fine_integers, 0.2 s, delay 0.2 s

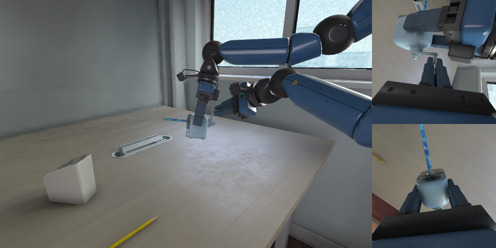R 641 113 162, 3 30 -95, 68 -71 -20, 56. L 599 50 192, 89 2 -46, 40 -53 75, 8. Camera 195 600 355, 69 -66 -29, -70 -72 -1
64115,11340,16180,-26728,-10320,-2036,5611,59898,4956,19212,20352,11465,12499,756

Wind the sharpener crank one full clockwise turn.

64082,11319,16210,-26751,-10240,-2063,4658,61544,3624,15989,20323,11435,12491,47
